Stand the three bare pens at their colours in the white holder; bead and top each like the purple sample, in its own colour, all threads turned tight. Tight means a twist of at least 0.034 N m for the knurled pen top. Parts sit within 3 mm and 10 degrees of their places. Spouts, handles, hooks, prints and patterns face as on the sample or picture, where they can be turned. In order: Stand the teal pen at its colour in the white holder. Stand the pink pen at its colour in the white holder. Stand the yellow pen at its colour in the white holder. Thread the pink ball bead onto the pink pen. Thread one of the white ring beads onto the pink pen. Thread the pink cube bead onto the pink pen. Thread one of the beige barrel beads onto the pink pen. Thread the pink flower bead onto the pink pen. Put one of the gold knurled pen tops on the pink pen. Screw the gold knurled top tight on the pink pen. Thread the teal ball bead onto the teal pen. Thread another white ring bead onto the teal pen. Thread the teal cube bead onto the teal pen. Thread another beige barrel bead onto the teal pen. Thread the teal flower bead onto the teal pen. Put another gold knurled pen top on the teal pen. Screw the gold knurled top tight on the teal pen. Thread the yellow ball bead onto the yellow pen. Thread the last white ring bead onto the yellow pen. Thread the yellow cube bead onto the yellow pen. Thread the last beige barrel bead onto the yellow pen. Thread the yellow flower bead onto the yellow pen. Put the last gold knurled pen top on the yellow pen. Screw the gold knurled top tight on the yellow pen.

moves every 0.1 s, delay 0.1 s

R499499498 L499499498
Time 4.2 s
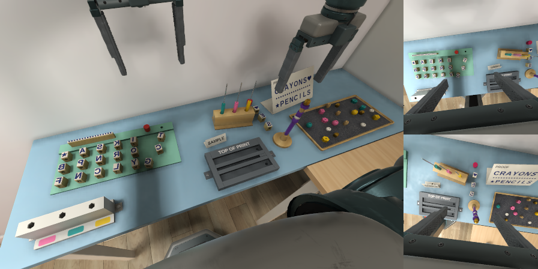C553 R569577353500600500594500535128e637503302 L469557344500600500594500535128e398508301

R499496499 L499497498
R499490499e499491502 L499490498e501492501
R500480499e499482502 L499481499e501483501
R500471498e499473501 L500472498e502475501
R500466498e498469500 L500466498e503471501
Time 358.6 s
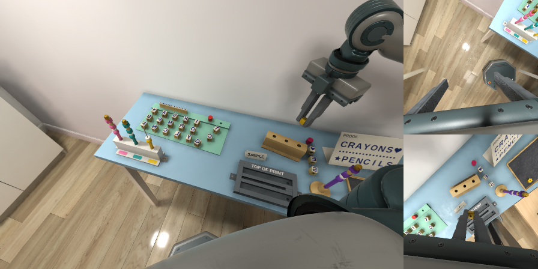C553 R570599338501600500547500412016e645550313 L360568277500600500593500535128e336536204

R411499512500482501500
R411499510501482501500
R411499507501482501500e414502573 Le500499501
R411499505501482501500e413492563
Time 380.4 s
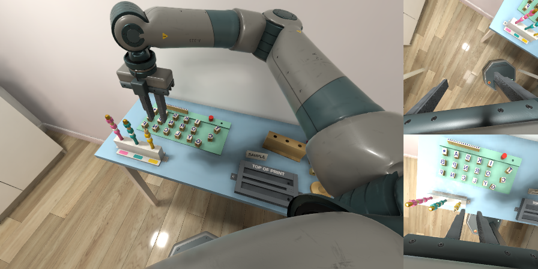C553 R471602342500600501596501472032e553548363 L361568277500600500593500535128e337536203

R592499502499513499500
R592500502500514499500
R592500501500514499500e593500477
R592500501499515499500 Le500499502
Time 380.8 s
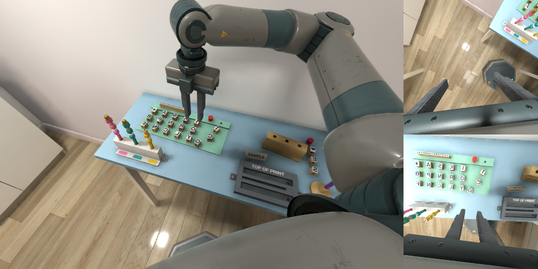C553 R500601343499600501591501458032e583548359 L360568277500600500593500535128e337536203

R593501500499515499500
R593500499499515499500
R593501497500514499500
R592500495500514499500
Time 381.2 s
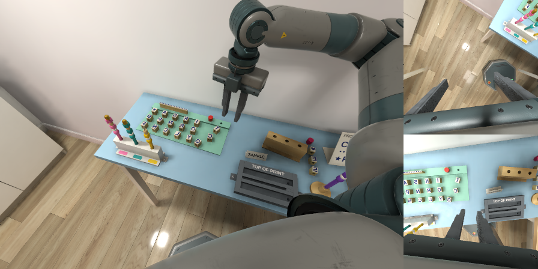C553 R530601344499600500583501444032e614549345 L360568277500600500594500535128e336536203

R591499492500514499500
R591499490500514499500
R590499487500515500500
R590500484500515500500
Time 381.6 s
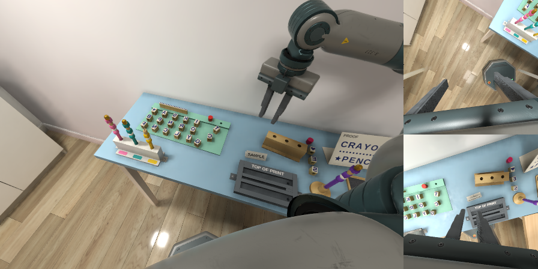C553 R559601342499600500572501431032e641549319 L360568277500600500593500535128e336536203

R589500481500515499500
R589499479500514499500
R588499476500514499500e533498403
R587500473500514499500
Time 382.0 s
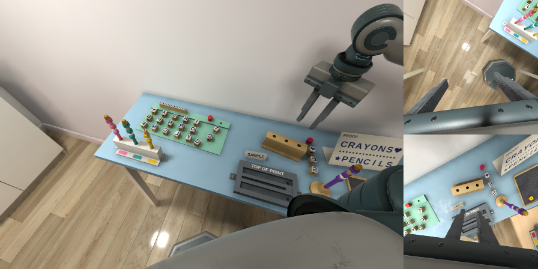C553 R589602336499600500560501420032e657548286 L360568277500600500593500535128e336536204

R585502470500514499500
R584507468500514499500
R582514465499515499500e503501412
R578524463500515499500e497504419 Le500500501
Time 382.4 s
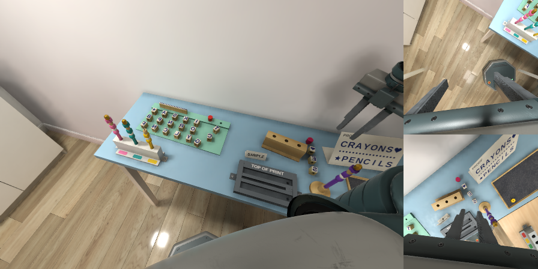C553 R616604327499600500546501411032e661547255 L360568277500600500593500535128e336536204

R572534460500515499500e492506424 Le500500502
R565544458500514499500e489507431 Le500500501
R559551457500514499500e487509438 Le500500501
R554557456500514499500e485512445 Le500500500
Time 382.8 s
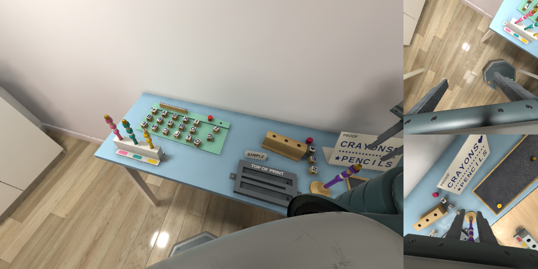C553 R636614316499600500533500406032e659549236 L360568277500600500593500535128e336536204

R550560455500514499500e484514450 Le500500499
R540560450500514499500e482517450
R524557443500512499500e479513449
R503550440500510499500e479495452
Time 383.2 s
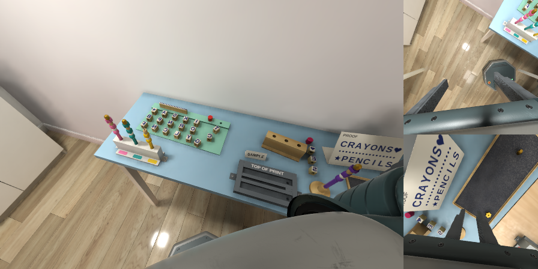C553 R653637298500600500516500401032e653555215 L360568277500600500593500535128e336536204

R483541442e483471464
R475532453500504500500e489459479
R478526469e497463496
R487520484e501476503
